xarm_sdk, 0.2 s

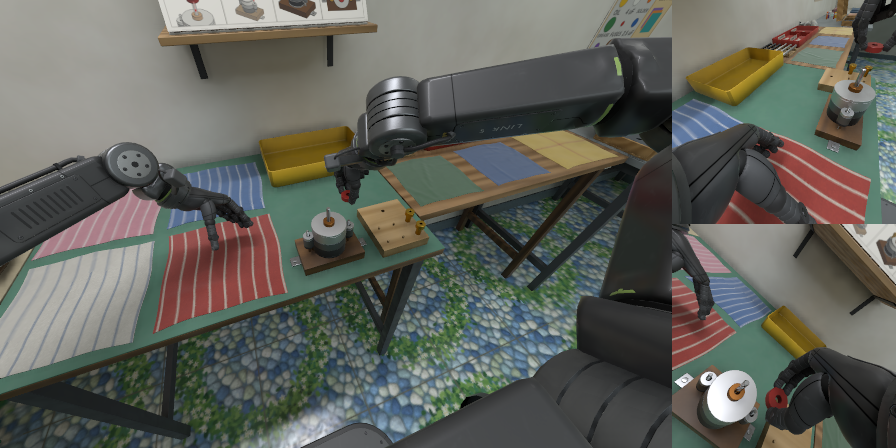R 482 -181 168, 1 0 -100, 100 0 1, 21, tips 13 20 105, 20 54 106, 5 54 105, -8 35 49, -18 34 44. L 536 50 85, -52 -23 -83, -72 63 28, 81, tips 13 10 103, 18 -89 104, 3 -90 105, -11 -90 102, -24 -88 86. Base. Head -20 45. Camera 130 -28 467, 66 -24 -71, -34 -94 0
right.set_servo_cartesian([481.8, -181.3, 168.2, 179.6, -0.3, 90.3])
right.set_gripper_position(225)
right.move_thumb(12.7, 20.0, 104.6)
right.move_index(20.1, 53.7, 105.5)
right.move_middle(5.4, 54.3, 104.9)
right.move_ring(-8.2, 35.2, 48.5)
right.move_little(-18.3, 34.4, 44.1)
left.set_servo_cartesian([536.1, 50.4, 84.6, 161.5, -29.5, -122.0])
left.set_gripper_position(850)
left.move_thumb(12.6, 10.4, 103.3)
left.move_index(17.7, -89.1, 104.2)
left.move_middle(3.4, -89.6, 105.2)
left.move_ring(-10.5, -90.1, 102.1)
left.move_little(-23.7, -87.9, 85.7)
base.move(0.0, 0.0, 0.0)
head.move(-20.0, 44.9)

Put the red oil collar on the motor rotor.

right.set_servo_cartesian([484.9, -145.5, 162.3, 179.1, -1.2, 97.8])
right.set_gripper_position(68)
right.move_thumb(13.7, 29.4, 102.6)
right.move_index(19.3, 48.9, 104.1)
right.move_middle(4.9, 50.8, 103.9)
right.move_ring(-8.2, 36.2, 47.5)
right.move_little(-17.9, 34.7, 43.4)
base.move(0.0, 0.1, 0.0)
